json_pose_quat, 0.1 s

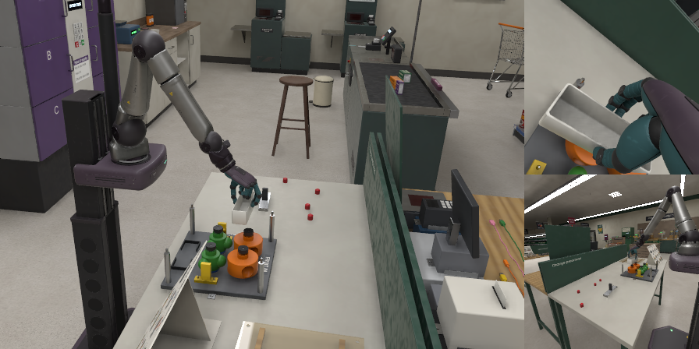R 492 -94 195, 1 -1 -100, 100 -4 1, 45, tips 15 15 125, 24 75 125, 6 75 125, -10 42 56, -22 41 51. Base. Camera 724 -1582 964, -11 91 -40, 99 13 4
{"arm": {"position": [0.492, -0.094, 0.195], "rotation": [0.004, 0.721, 0.693, 0.000], "gripper": 0.045, "thumb": [0.015, 0.015, 0.125], "index": [0.024, 0.075, 0.125], "middle": [0.006, 0.075, 0.125], "ring": [-0.010, 0.042, 0.056], "little": [-0.022, 0.041, 0.051]}, "base": [0.000, 0.000, 0.000]}

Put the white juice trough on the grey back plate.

{"arm": {"position": [0.428, -0.115, 0.184], "rotation": [-0.001, 0.715, 0.699, 0.000], "gripper": 0.030, "thumb": [0.016, 0.034, 0.122], "index": [0.023, 0.065, 0.124], "middle": [0.006, 0.066, 0.122], "ring": [-0.011, 0.042, 0.057], "little": [-0.021, 0.041, 0.052]}}
